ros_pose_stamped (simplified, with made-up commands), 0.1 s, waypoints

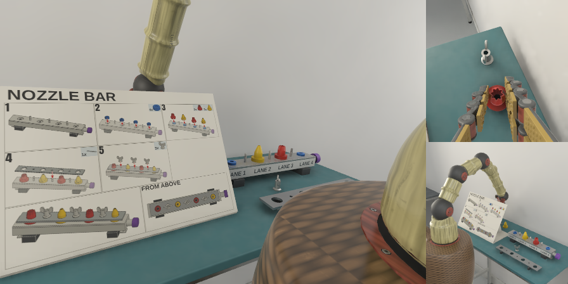R 679 329 42, 13 56 -82, 98 -22 0, 24. Base. Camera 0 247 289, 89 -37 -25, -37 -93 6
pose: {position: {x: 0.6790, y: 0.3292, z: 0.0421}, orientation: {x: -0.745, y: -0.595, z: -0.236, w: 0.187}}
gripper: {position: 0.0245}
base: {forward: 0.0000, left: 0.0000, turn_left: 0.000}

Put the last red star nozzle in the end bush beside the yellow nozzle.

pose: {position: {x: 0.6789, y: 0.3286, z: 0.0418}, orientation: {x: -0.744, y: -0.596, z: -0.237, w: 0.187}}
gripper: {position: 0.0174}
base: {forward: -0.0002, left: -0.0001, turn_left: 0.000}
